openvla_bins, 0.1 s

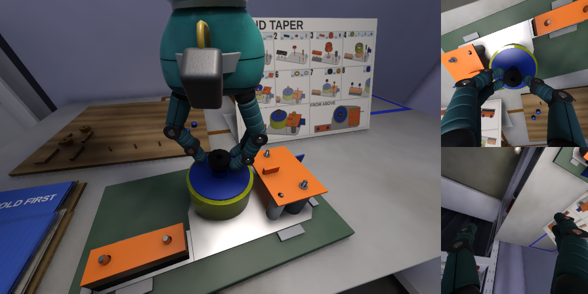R 331 -20 -9, 26 58 77, -66 -48 58, 126, tips 0 -75 146, 12 74 147, -12 74 147. L -5 10 203, 3 76 65, -100 -2 6, 31, tips 0 24 145, 12 -25 147, -12 -25 147. Base. Head 28 40. Camera 254, 0 -77 -64

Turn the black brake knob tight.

128 128 128 128 128 128 255 128 128 128 128 128 128 128 128 128 128 128 128 128 96 101 68 128 129 128 128 128 128 128 128 128 128 128 128 128 128
